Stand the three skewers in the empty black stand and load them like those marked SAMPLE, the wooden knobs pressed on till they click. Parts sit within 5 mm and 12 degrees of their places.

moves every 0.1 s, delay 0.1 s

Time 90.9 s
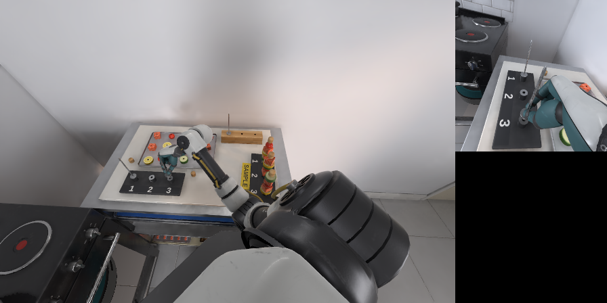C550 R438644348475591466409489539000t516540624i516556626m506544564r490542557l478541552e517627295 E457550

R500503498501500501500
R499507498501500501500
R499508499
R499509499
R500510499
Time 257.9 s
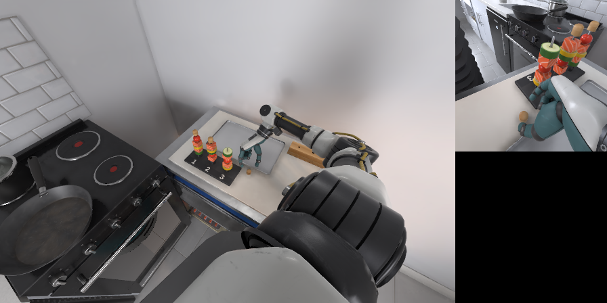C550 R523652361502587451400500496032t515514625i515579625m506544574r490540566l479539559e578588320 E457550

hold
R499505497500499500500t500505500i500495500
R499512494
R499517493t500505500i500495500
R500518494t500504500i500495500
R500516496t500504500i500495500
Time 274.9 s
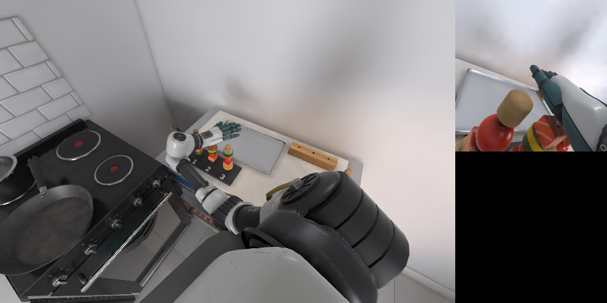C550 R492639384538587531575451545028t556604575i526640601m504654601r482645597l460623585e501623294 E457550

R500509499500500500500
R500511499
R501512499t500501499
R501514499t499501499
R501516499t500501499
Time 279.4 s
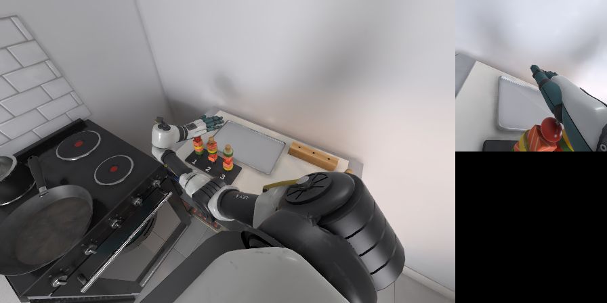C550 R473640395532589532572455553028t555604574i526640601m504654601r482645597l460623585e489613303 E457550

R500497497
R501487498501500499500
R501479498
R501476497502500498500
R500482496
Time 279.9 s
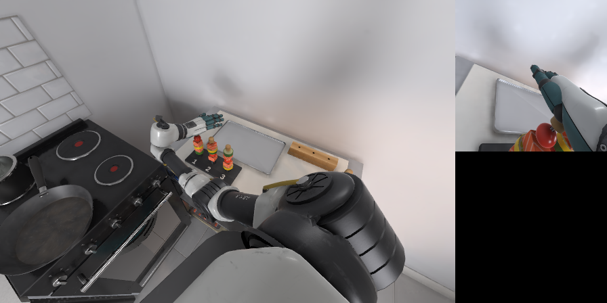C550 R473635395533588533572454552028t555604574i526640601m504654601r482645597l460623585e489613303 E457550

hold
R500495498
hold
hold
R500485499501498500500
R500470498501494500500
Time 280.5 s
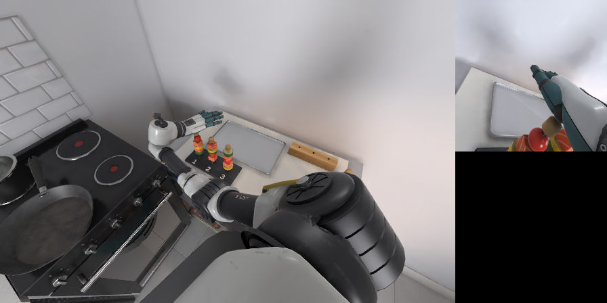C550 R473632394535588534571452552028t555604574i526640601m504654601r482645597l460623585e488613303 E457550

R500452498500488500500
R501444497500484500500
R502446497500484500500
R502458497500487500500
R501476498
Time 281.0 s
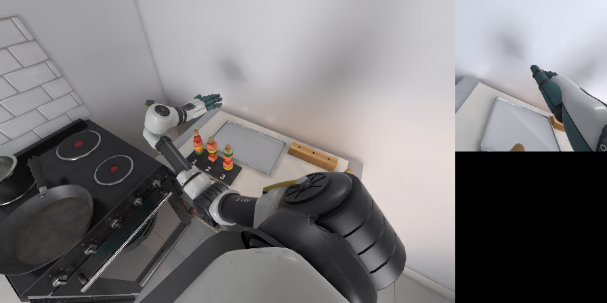C550 R473611394527588540559452565028t555604574i526640601m504654602r482645597l460623585e489614301 E457550

R500489499501497499500
hold
hold
hold
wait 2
R500499498
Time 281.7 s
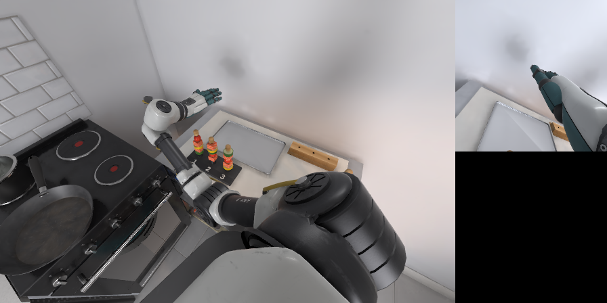C550 R473607394526587542556451567028t555604574i526640601m504654602r482645597l460623585e489615301 E457550

hold
hold
R500498498
hold
hold
hold
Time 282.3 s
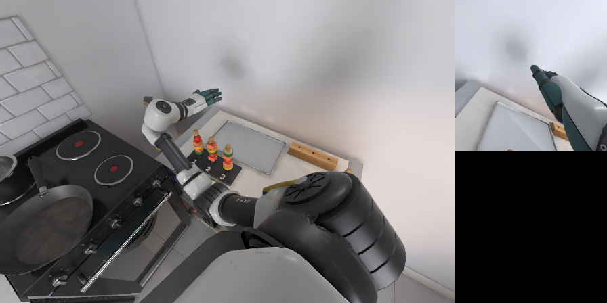C550 R473607394526587542556451567028t555604574i526640601m504654602r482645597l460623585e490615300 E457550

hold
hold
hold
hold
hold
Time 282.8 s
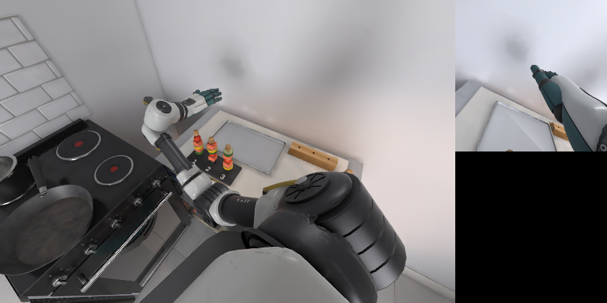C550 R473607394526587542556451567028t555604574i526640601m504654602r482645597l460623585e490615300 E457550

done
